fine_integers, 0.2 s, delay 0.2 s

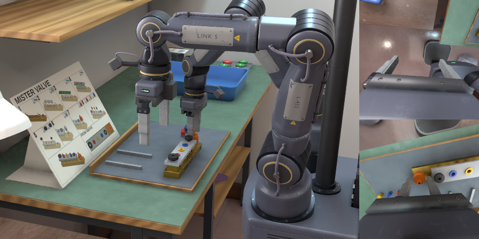R 417 -250 884, 0 0 -100, 10 100 0, 42. L 327 361 1134, 0 0 -100, 0 -100 0, 110. Base. Camera -96 1501 1630, 29 -89 -36, -95 -31 2
41750,-25024,88354,1535,31366,65,4195,32696,36133,113447,31409,-2,-37,11000,0,0,0

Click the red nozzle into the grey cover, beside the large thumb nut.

43354,-27481,91640,-5076,31011,46,2695,32661,36146,113456,31414,-1,-16,11000,-11,-13,2
